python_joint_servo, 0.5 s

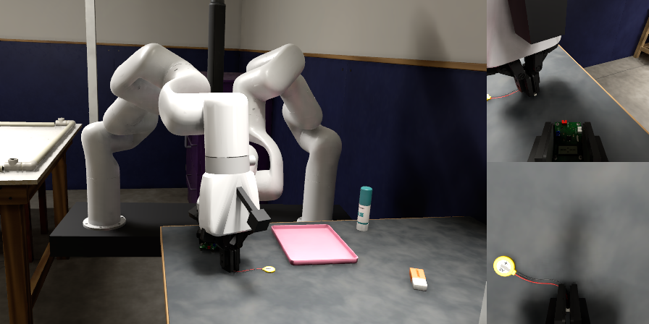R joints 48 52 -37 56 30 72 -11, 682 9 27, 12 5 -99, 46 -89 1, 3. L joints 80 34 -39 133 26 -42 12, 568 -18 24, 88 -29 -37, -31 -95 0, 29. Camera 1433 -49 381, -97 10 -24, 9 100 4
right.servo_j([0.829, 0.902, -0.646, 0.985, 0.519, 1.257, -0.188])
right.gripper.move(0.003)
left.servo_j([1.404, 0.596, -0.674, 2.321, 0.450, -0.731, 0.202])
left.gripper.move(0.029)

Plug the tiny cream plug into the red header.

right.servo_j([0.877, 0.858, -0.686, 1.059, 0.529, 1.247, -0.195])
right.gripper.move(0.000)
left.servo_j([1.311, 0.566, -0.493, 2.267, 0.697, -0.747, -0.024])
left.gripper.move(0.000)
